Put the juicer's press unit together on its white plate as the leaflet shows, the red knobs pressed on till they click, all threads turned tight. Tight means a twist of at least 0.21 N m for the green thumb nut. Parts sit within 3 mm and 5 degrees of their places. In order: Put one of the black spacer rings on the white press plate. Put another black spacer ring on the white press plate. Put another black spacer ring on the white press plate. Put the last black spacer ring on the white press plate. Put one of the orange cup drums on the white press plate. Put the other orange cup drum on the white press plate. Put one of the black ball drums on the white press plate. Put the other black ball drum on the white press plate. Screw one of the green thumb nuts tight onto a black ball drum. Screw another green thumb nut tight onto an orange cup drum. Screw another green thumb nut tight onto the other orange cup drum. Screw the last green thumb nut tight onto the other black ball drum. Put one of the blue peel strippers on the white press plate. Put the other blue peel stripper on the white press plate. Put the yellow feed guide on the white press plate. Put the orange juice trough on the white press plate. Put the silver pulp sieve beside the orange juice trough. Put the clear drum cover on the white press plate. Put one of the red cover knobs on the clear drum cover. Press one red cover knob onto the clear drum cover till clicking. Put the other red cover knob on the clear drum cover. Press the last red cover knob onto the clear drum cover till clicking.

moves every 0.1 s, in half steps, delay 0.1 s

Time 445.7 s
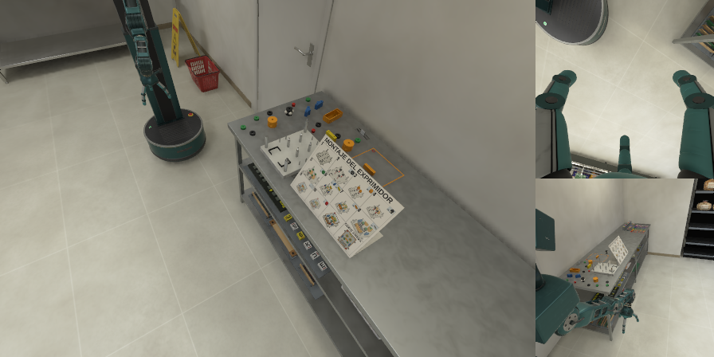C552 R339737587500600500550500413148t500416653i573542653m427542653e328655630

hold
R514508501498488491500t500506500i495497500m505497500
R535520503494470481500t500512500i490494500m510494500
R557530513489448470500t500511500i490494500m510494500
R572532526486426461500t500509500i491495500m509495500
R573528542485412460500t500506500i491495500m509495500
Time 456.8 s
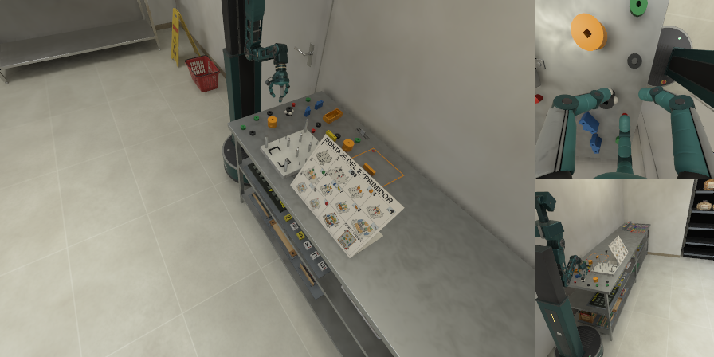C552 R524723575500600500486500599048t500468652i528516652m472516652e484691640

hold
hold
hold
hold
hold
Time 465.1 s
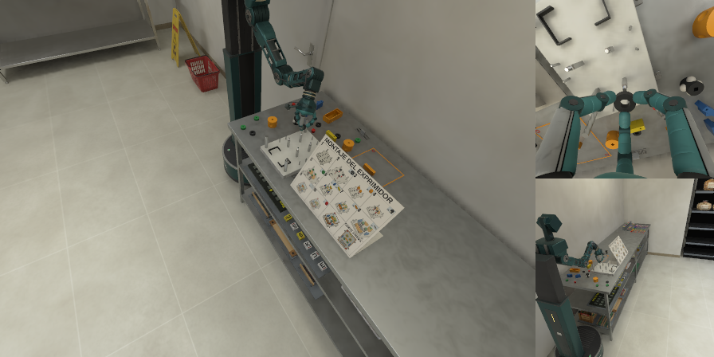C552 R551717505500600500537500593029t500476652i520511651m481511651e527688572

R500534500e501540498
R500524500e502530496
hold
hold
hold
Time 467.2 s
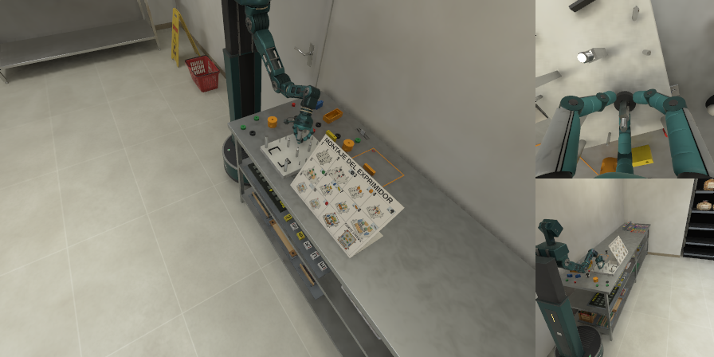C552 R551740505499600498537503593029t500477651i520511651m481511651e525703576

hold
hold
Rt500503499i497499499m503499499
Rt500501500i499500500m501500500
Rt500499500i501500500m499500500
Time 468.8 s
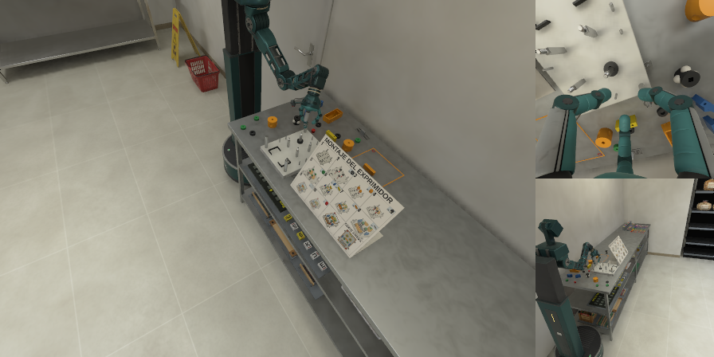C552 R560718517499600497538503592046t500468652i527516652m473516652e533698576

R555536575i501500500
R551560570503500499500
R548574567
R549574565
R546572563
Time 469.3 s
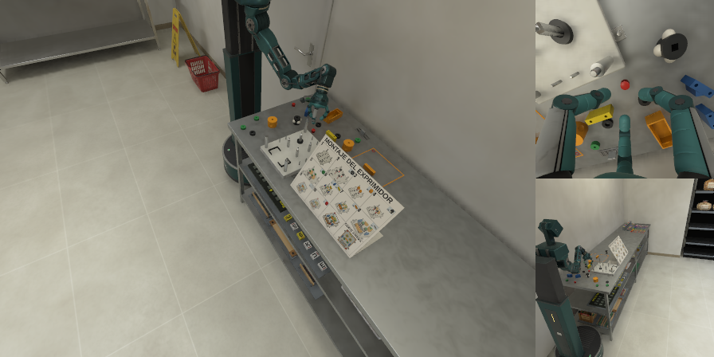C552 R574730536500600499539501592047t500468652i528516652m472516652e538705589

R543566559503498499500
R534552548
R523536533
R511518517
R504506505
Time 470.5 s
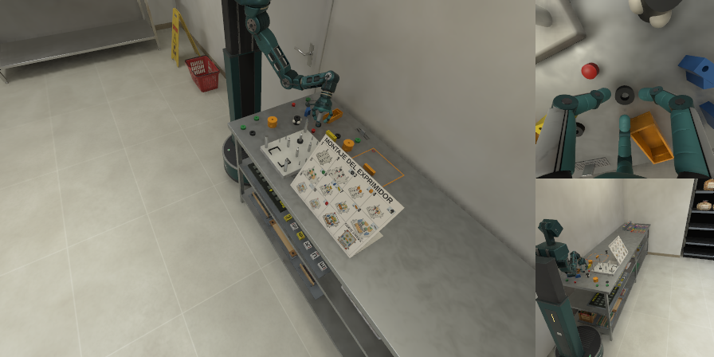C552 R583745548500600500538500593048t500468652i528516652m472516652e539711599

R498520499t500505499i493496498m507496498
R497516501t500500501i500500501m501500500
R500510500t500503499i497498499m503498499
Rt500501500i500500501m499500501
R502502501500498500500t500504500i497498500m503499501
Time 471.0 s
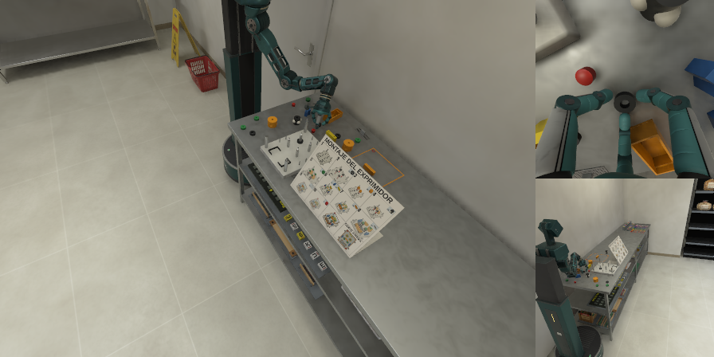C552 R582749548500600500538500593040t500471652i524514652m476514652e537712600

hold
Rt500504501i497498501m503498501
Rt500504500i497498500m504498500
Rt500505500i496498500m504498500
Rt500505500i496497500m505497500
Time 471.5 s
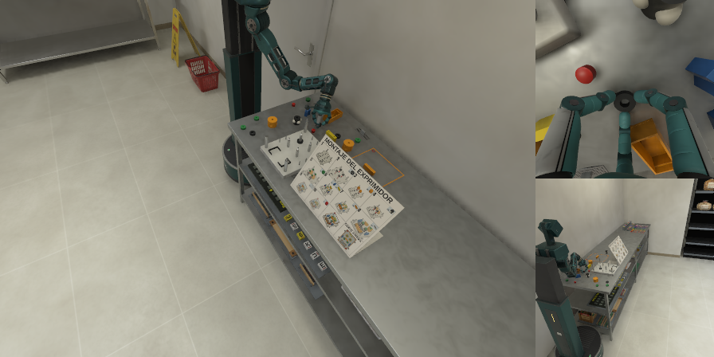C552 R583749548500600500537500593031t500476653i521512652m479512653e537712600

R499500497t500502499i498499499m503498499
R496482491t500505498i493496497m507496497
R493458480500498500500t500505497i493496496m507496496
R485440456500494500500
R476436435500490500500
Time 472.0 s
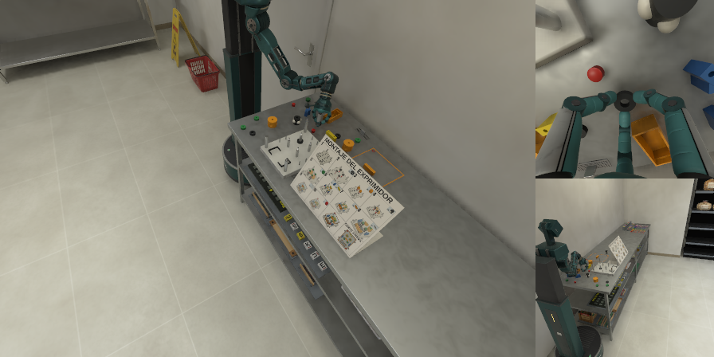C552 R582743545500600500536500593028t500478652i520511652m481511652e538711598

R472434421500488500500
R471436419500486500500
R471436419500486500500
R471440419498486499500
R469452413498484499500
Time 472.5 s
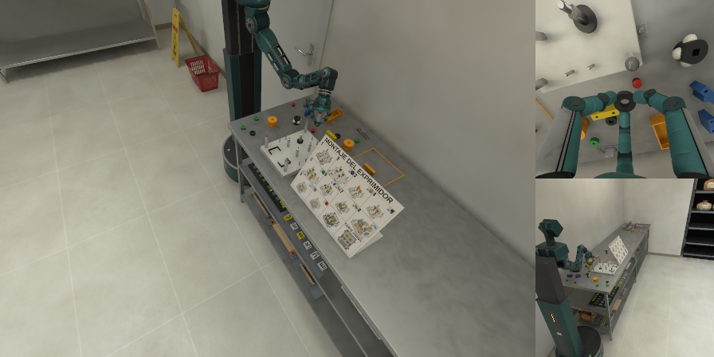C552 R574726525500600500525500597028t500478652i520511652m481511652e538701585

R468470408500482500500
R466486402500482500500
R465498400498482499500
R467502405498480499500
R470504416498482499500
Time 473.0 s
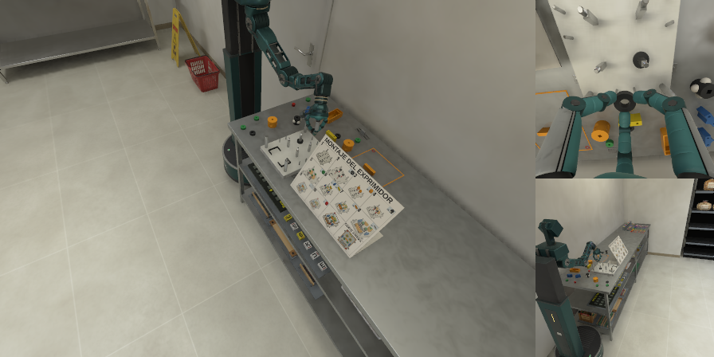C552 R566721500500600501509499600028t500477652i520511652m481511652e534689570

R479512437498486499500
R486520458498490499500
R494516481
hold
hold
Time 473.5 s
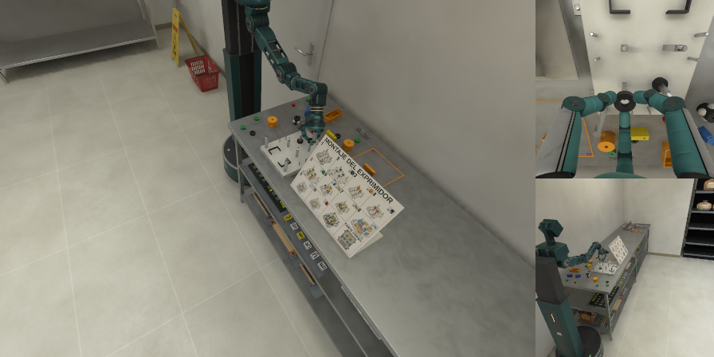C552 R561724488500600500499500600028t500478652i520511652m481511652e530679562

hold
R502502501498500499500
R502506501
R502514501
R500520500
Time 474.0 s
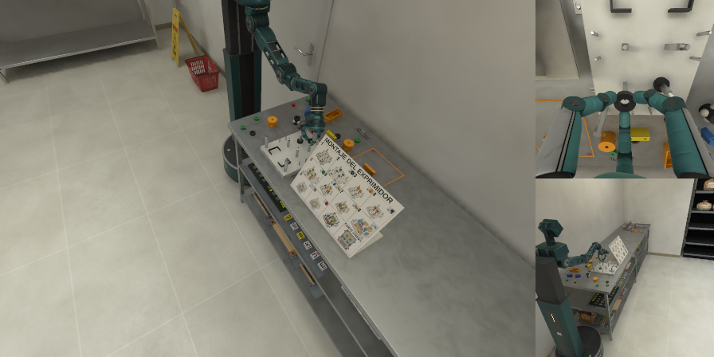C552 R562725488501600499499501600028t500478652i520511652m481511652e530680562

R500526500
R500530500
R500534500
R500536500
R500536500
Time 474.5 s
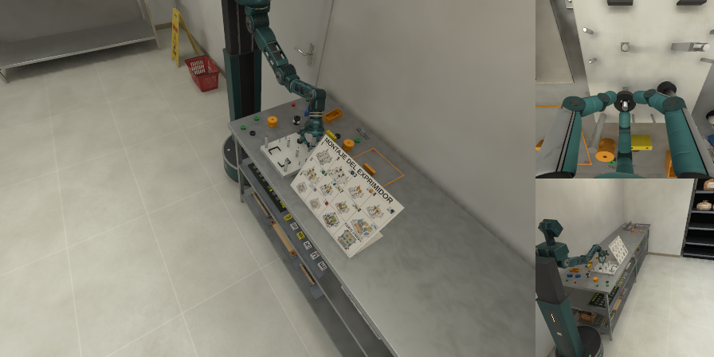C552 R562732488501600500499500600028t500478652i520511652m481511652e529682563

R500536500
R500532500
R500526500498500499500
R500516500
R500508500i495496498
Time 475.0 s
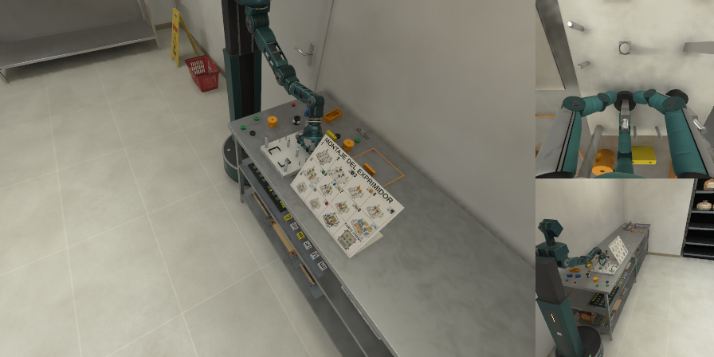C552 R562741488501600499499501600028t500478652i520511652m481511652e529683563

R500502500i495496498
Ri495495498
Ri494495498
R500500500i494495498
Rt500504498i496496498m504497498
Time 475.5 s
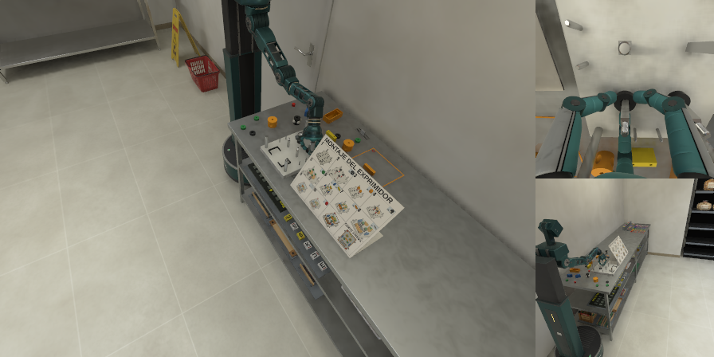C552 R562741488501600499499501600028t500478652i520511652m481511652e529684564

Rt500501499i499499499m501499499
Rt500499500i501500500m499500500
Rt500499500i501501500
Rt500498500i502501500m499501500
Rt500498500i503501500m498501500
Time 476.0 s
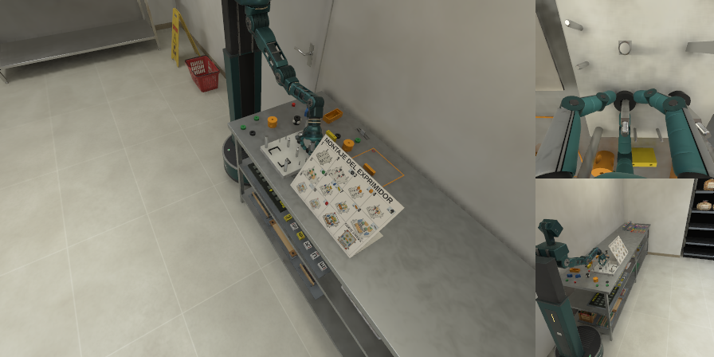C552 R562741488501600499499501600031t500476652i521512652m480512652e529684564

R500496500t500498500m498501500
R501476503t500497500i503502500m497502500
R506452506i502501500
R524436519500498500500m498501500
R541432533502496501500
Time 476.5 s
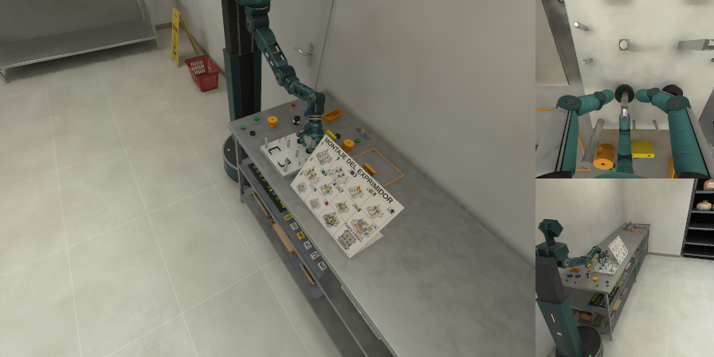C552 R563735489501600499499501600038t500472652i524514652m477513652e529684564

R561452551502494501500m499501500
R574476560500494500500
R580500566502494501500
R581512564502494501500
R579522565502494501500
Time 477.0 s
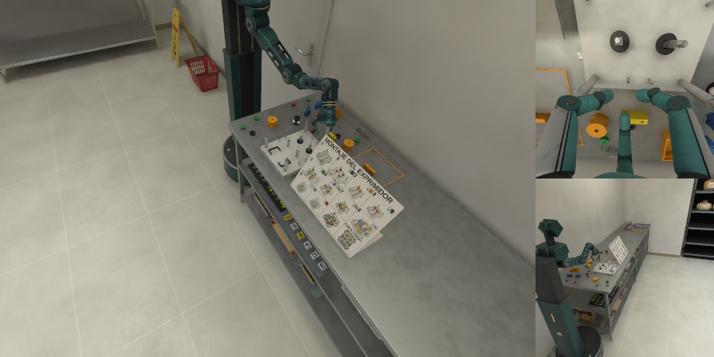C552 R580727503501600499494501600040t500472652i524514652m475514652e538685570

R577530564500494500500
R577532564500494500500
R575534563500494500500
R570538556500494500500
R557544546500494500500
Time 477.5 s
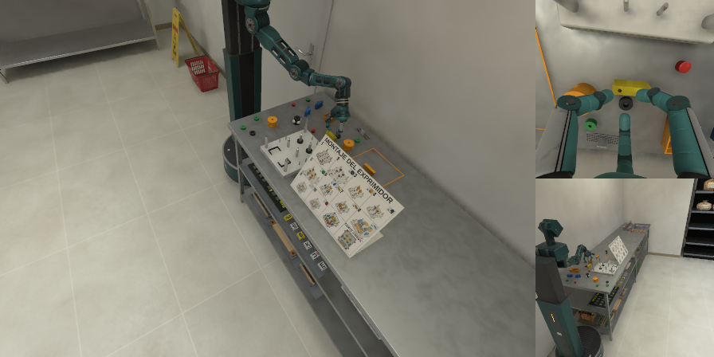C552 R600735520500600499488501599040t500472652i524514652m475514652e548685580

R537544529
R517540514
R506522506
R502508501
hold
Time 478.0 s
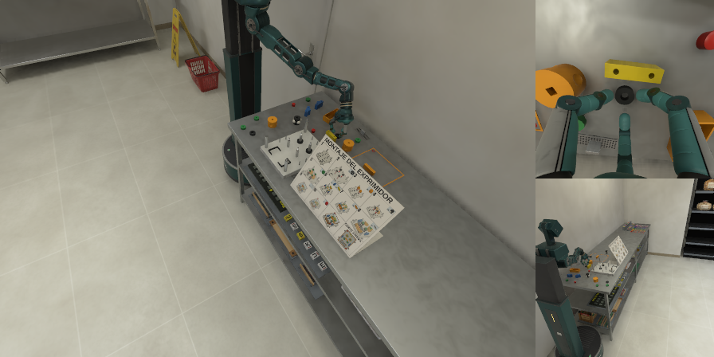C552 R608744525500600500486500599040t500472652i524514652m475514652e553682583

hold
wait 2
R498508499
R498516499
R498522499
R500520500
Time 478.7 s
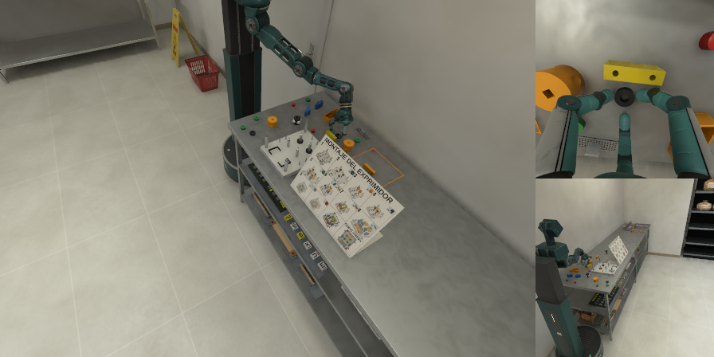C552 R607746525500600500486500599040t500472652i524514652m475514652e553682583

R500514500
R500508500t500502500i498499500m502499500
R500504500t500504500i496498500m504498500
hold
Rt500504500i496498500m504498500
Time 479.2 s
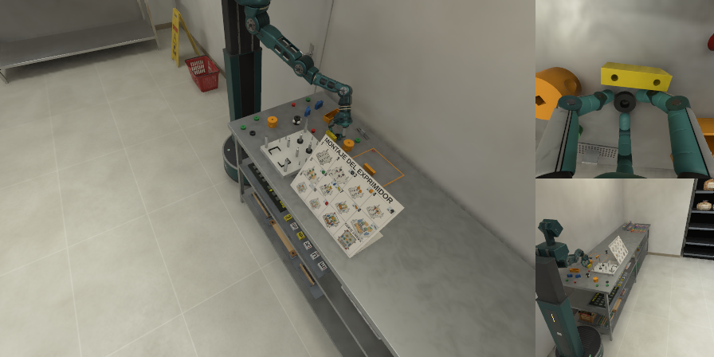C552 R607749525500600500486501599037t500474652i523513652m477513652e553680583

Rt500504500i496498500m504498500
Rt500504500i496498500m504498500
Rt500501499i499499499m502499499
Rt500504498i494497497m506497497
R500500500t500505498i493496497m507496497
R498476499
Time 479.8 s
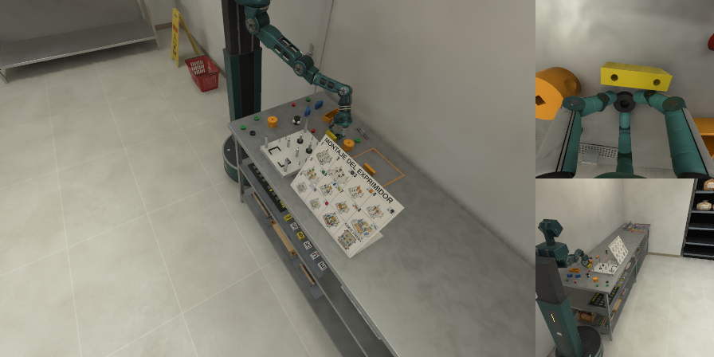C552 R607749525500600500486500599029t500477652i520511652m480511652e553680583

R494450494
R473432479i494497498
R450430462502502501500
R430444449502504501500
R421460440500506500500
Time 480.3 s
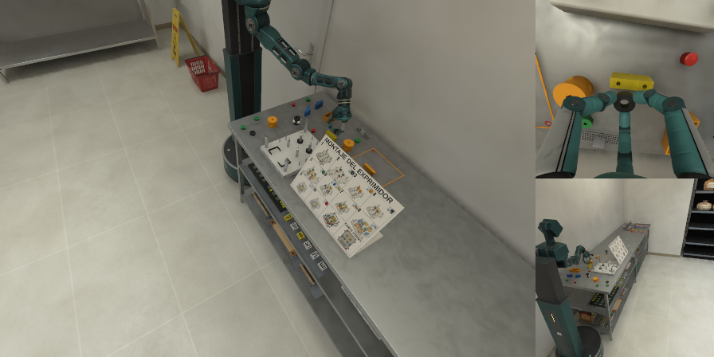C552 R600735520500600500487500599028t500477652i520511652m481511652e550685581

R414470436500506500500
R416468437500506500500
R416468437500506500500
R416468437500506500500
R416468437
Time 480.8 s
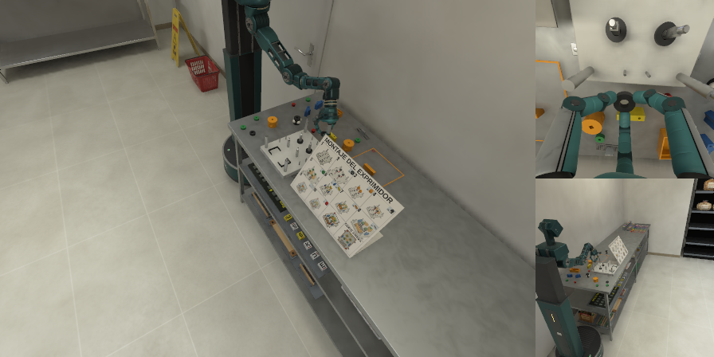C552 R578726503500600500493500600028t500477652i520511652m481511652e539687572

R416472437499504502500
R414480436499506502500
R415488434500506500500
R418496438500506500500
R424502443
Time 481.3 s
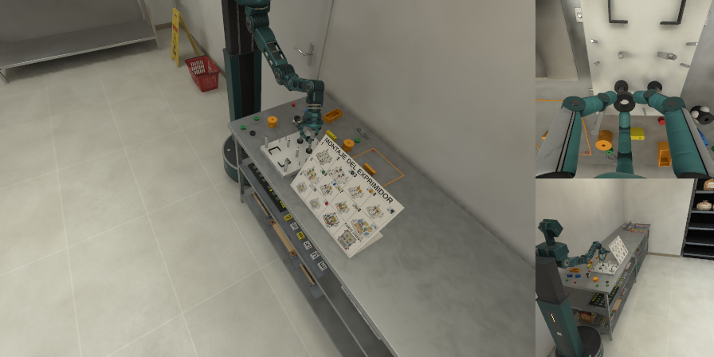C552 R556721486500600500497500600028t500477652i520511652m481511652e528681562

R443512458500502500500
R465518472500502500500
R484514487
hold
hold
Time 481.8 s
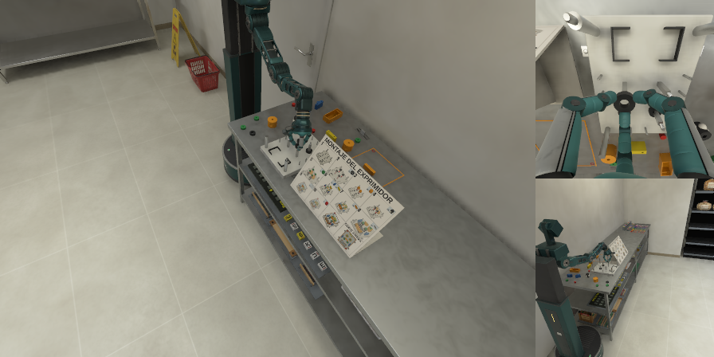C552 R545724478500600500499500600028t500477652i520511652m481511652e521676556

hold
R499502502497500501500
R499506502496500500500
R500514500
R500520500
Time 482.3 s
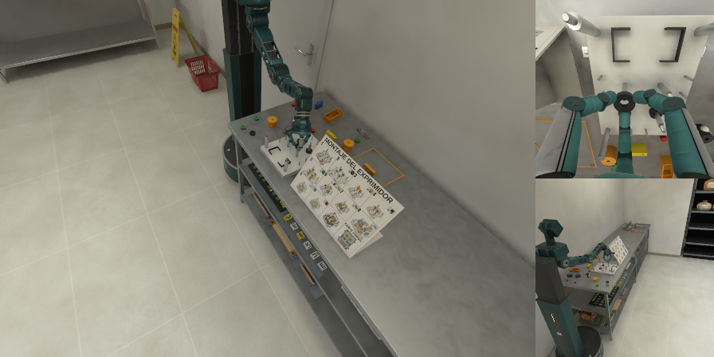C552 R545725478500600498499502600028t500477652i520511652m481511652e521678557

R500524500
R500530500t500505498i495496498m505496498
R500534500i495496498m505496498
R500536500i495496498m505496498
R500538500i495495497m505496497
